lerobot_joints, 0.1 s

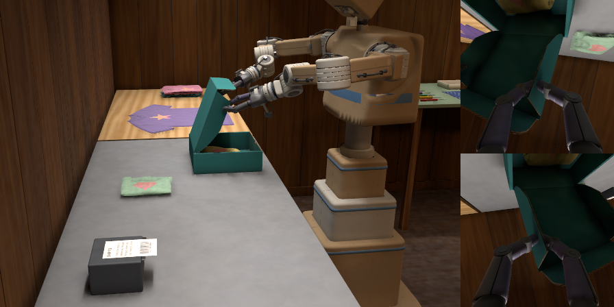R joints 82 40 -86 122 -32 -56 38, 526 -108 229, 85 36 -39, -27 92 27, 0, tips 0 -5 145, 0 10 146. L joints 94 39 -101 123 -26 -56 45, 524 108 229, 85 -36 -39, 28 92 -27, 0, tips 0 6 145, 0 -9 147. Torso joints 461. Base. Camera 746 1788 628, -13 -94 -32, -99 14 0
{"right_j1.pos": 81.8, "right_j2.pos": 40.2, "right_j3.pos": -85.9, "right_j4.pos": 122.4, "right_j5.pos": -32.2, "right_j6.pos": -56.4, "right_j7.pos": 38.3, "right_grip.pos": 0, "right_thumb_x.pos": 0.0, "right_thumb_y.pos": -5.0, "right_thumb_z.pos": 144.7, "right_index_x.pos": 0.0, "right_index_y.pos": 9.5, "right_index_z.pos": 146.2, "left_j1.pos": 93.7, "left_j2.pos": 39.1, "left_j3.pos": -101.3, "left_j4.pos": 123.1, "left_j5.pos": -26.4, "left_j6.pos": -55.7, "left_j7.pos": 45.2, "left_grip.pos": 0, "left_thumb_x.pos": 0.0, "left_thumb_y.pos": 6.3, "left_thumb_z.pos": 144.7, "left_index_x.pos": 0.0, "left_index_y.pos": -8.5, "left_index_z.pos": 147.0, "t1.pos": 461.1, "forward.pos": 0.0, "left.pos": 0.0, "turn_left.pos": 0.0}

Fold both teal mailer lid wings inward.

{"right_j1.pos": 80.0, "right_j2.pos": 40.9, "right_j3.pos": -87.2, "right_j4.pos": 123.4, "right_j5.pos": -26.6, "right_j6.pos": -57.6, "right_j7.pos": 33.3, "right_grip.pos": 0, "right_thumb_x.pos": 0.0, "right_thumb_y.pos": 4.6, "right_thumb_z.pos": 140.7, "right_index_x.pos": 0.0, "right_index_y.pos": -10.5, "right_index_z.pos": 135.2, "left_j1.pos": 92.1, "left_j2.pos": 40.1, "left_j3.pos": -102.4, "left_j4.pos": 124.1, "left_j5.pos": -20.8, "left_j6.pos": -56.6, "left_j7.pos": 40.4, "left_grip.pos": 0, "left_thumb_x.pos": 0.0, "left_thumb_y.pos": -3.5, "left_thumb_z.pos": 140.7, "left_index_x.pos": 0.0, "left_index_y.pos": 10.6, "left_index_z.pos": 135.9, "t1.pos": 461.0, "forward.pos": -0.1, "left.pos": 0.0, "turn_left.pos": 0.0}
